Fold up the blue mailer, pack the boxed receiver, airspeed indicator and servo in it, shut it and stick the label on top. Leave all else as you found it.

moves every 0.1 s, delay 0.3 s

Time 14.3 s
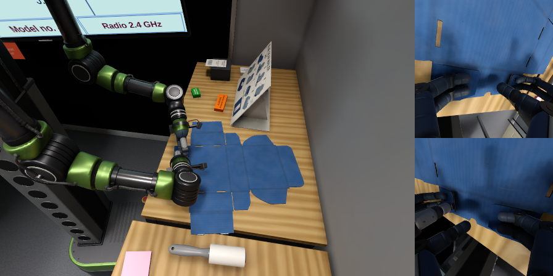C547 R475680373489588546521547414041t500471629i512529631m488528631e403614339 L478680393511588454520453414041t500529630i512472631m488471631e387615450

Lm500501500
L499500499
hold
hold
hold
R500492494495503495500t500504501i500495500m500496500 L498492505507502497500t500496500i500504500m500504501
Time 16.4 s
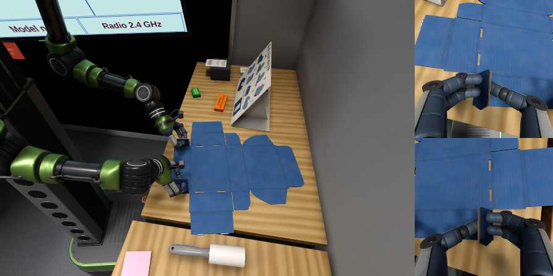C547 R478676358553584510509506401004t500489630i512510631m488510631e366613342 L477676408562578497502495400004t500511630i512490631m488489631e364613458

R499504493498504477500t500511492i500493495m500492495 L498502506504498483500t500488492i500506495m500510495
R498504493499504478500t500517487i500489492m500487493 L498501504t500482487i500511492m500514492
R498503494499503484500t500517487i500487491m500487493 L499501502501500496500t500483487i500513491m500513493
Ri500486490 Lt500484488i500515491
Ri500485490
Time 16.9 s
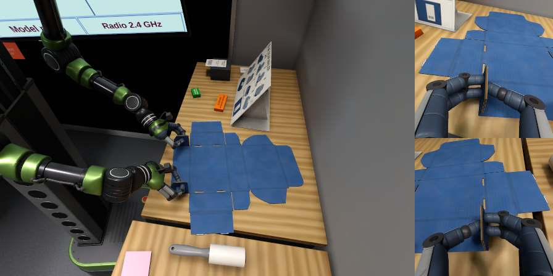C547 R478676355577563504505501400000t500493628i512508630m488508629e356610343 L476676411581558503504500400000t500507628i512492630m488492629e359611463

Rt500515489i500485489
Lt500485489
hold
R498501503500500503500 L500499501500501503500
R497500506500500509500 L501498504499502509500
R497498510500501516500 L502496507499502516500
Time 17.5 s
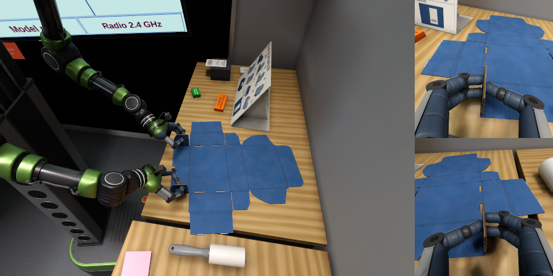C547 R478676354582557502503500400000t500493627i512508631m488507628e355609344 L476676411582557503504500400000t500507627i512492630m488492629e359611463

R497496513500502522500 L503495511499503521500
R498495515500503526500 L504495514500503526500
R498495516500503530500 L505495517500504530500i500515490m500512491
R498496517500503533500 L506496518500504534500
R498497518500504535500 L507497519500504536500
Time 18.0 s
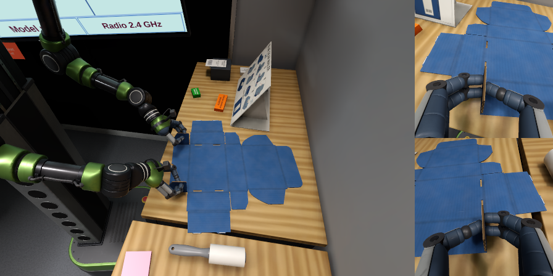C547 R477675357571571501501500400000t500493627i512507630m488507629e356610341 L477676413571570501501500400000t500507628i512492630m488492630e359612460

R498499518500504537500 L507499520501504538500
R498501518501504538500 L506501520501505539500
R498503518501504538500 L506502519502505539500
R497505518502504538500 L505505518502505539500
R496507518503504538500 L505506517503505539500t500486490i500515492m500512491
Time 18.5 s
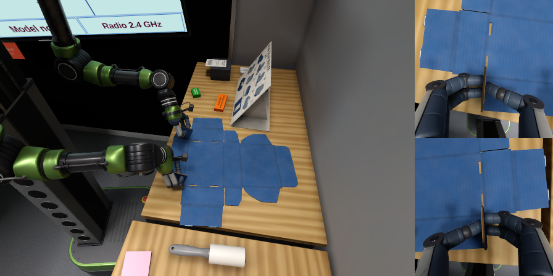C547 R476675364527596499495500400000t500493627i512508629m488508630e375614338 L479675421527596499495500400000t500507627i512492629m488493629e379615451

R495510518504504539500t500514491m500486491 L504509517503505539500
R495512518504504538500 L504512516503505538500t500487493
R494515518504504537500t500515489i500485493m500485490 L503514515503505537500
R494515516505504534500 L502514513504504534500t500489495m500515489
R493514514505504530500 L500514511504504530500
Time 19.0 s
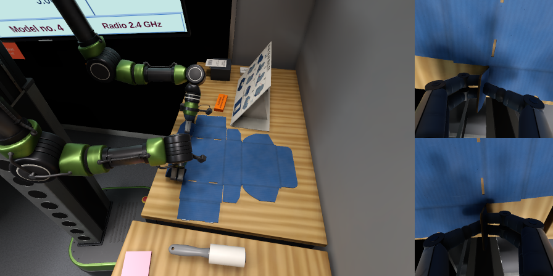C547 R473677371475597502489499401000t500494626i512509629m488509631e400615341 L480677428475597503489500401000t500505625i512492628m488492630e411612449

R494512511504503522500 L499512508503503522500t500487491i500514493m500515490
R495510508503502514500 L498509505502502513500
hold
hold
R494509505 L497507502
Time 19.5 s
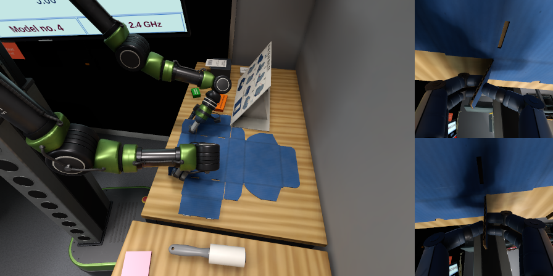C547 R472679375443582507485498401000t500495624i512512629m488510631e419610344 L480680432442581509484499401000t500505624i512492629m488488633e437599448

hold
hold
hold
R496505503502500500500t500511493i500484493m500486491 L498504500t500489494i500512494m500516490
R498502501501500500500t500505498i500493498m500494497 L499502500t500495498i500506498m500507496
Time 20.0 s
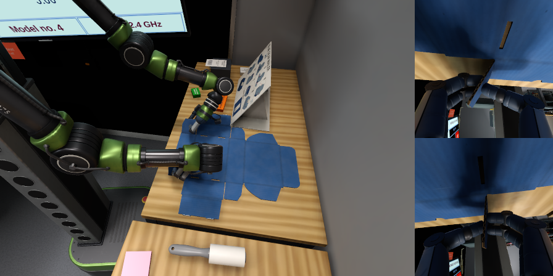C547 R472679376441580507484498401000t500495624i512512629m488510631e420610344 L480680433441580509484499401000t500505624i512492629m488488633e438598448

R499499501t500499500i500500501m500500501 L499500499500500500500t500501500i500501500m500499500
R500497500500500499500t500498500i500502500m500502500 L499499499500500499500t500502500i500498500m500498500
R499497499500500492500t500497500i500503500m500503500 L498498498499500492500t500503500i500497500m500497500
R498497498499500484500t500496499i500504499m500504499 L497497497498500484500t500504500i500496500m500496500
R497497498498500478500t500497500 L496497497497500478500t500507503i500495501m500496499
R496496499497500475500t500496501i500501500m500503499 L495496497497500475500t500506504m500498498
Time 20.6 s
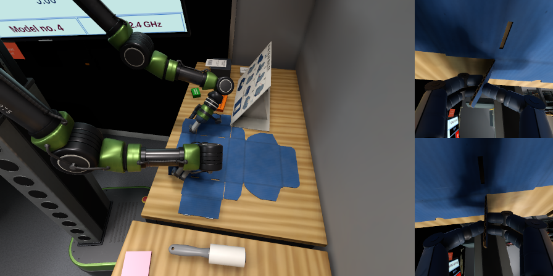C547 R472679376441581507485497401001t500494625i512513630m488511632e419611344 L480680433441580509484499401000t500506624i512492629m488487634e437599448

R497497499497500475500t500495503 L496496498497500474500t500506504i500497501m500500498
R498497499497500475500t500495504i500499501m500501500 L498497498496499474500t500504503m500501498
R499498499497500475500t500495503 L499497499496499475500
R499498498497499474500t500497502i500500501 L499498498496500475500i500499500m500501499
R498498498497499474500 L498497498497500475500
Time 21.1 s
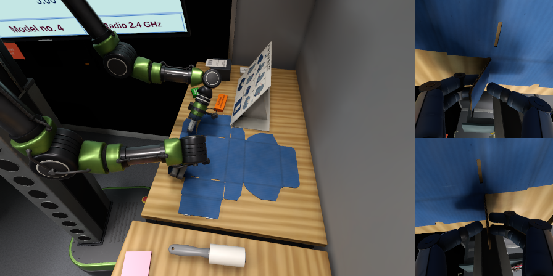C547 R472678375469595503484498401011t500488626i512516630m488516631e400615342 L480679432469595505484500401013t500514628i512486630m488483632e413611449

R497498498497499474500t500499501 L497497498497500474500
R497498498497500474500 L497497498497500474500
R497499498497500474500 L497498498496500474500
R498499499497500474500 L498499498496500474500
R498500498497500474500 L498499499496499474500
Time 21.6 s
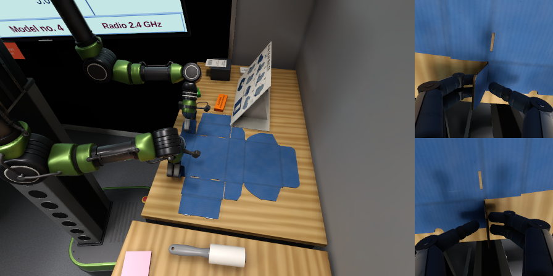C547 R472677375500600499484499401015t500484629i512516631m488516631e385615339 L481678431500600500484500401014t500516629i512485630m488484631e397615450

R498499498497500474500 L498499499497499474500
R498499498497499474500 L498499499497499475500
R498500498497499475500 L498499498497500475500
R498500498497499474500 L498499498497500474500
R498500498497500474500 L498500498497500474500
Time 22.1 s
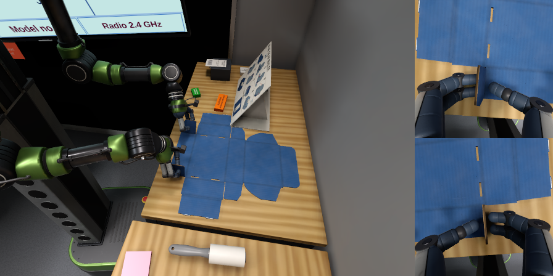C547 R473677374535593494484499401015t500484629i512516631m488516631e369613333 L481677430536593494484500401014t500516629i512485630m488484631e378615450

R498500498497500474500 L498500498496500474500
R498500499497500474500 L498500498496500474500
R498501499497500476500 L499500499497499475500
R499500499498500482500 L499500500498499482500
hold
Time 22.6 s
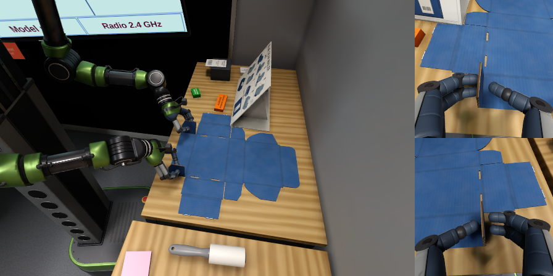C547 R473676373566575490485500401015t500484629i512516631m488516631e359610326 L482677429566575490484500401014t500516629i512485631m488484631e364613449

hold
hold
hold
hold
R500500500t500505500i500495500m500495500 L501500500t500496500i500505500m500505500
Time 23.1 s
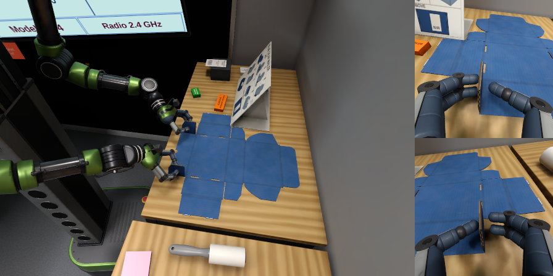C547 R473676373581558488485500401015t500484629i512516631m488516631e358609321 L482676429581557488485500401014t500516629i512485630m488484631e359612449

R501500501 L502499500
Rt500505500i500495500m500495500 Lt500496500i500505500m500505500
Rt500505500i500495500m500495500 Lt500496500i500505500m500505500
Rt500505500i500495500m500495500 Lt500496500i500505500m500505500
Rt500505500i500495500m500495500 L500500500t500496500i500505500m500505500
R499499500500500504500t500501499i500499499m500499499 L499499500500501504500t500500501i500502500m500501500
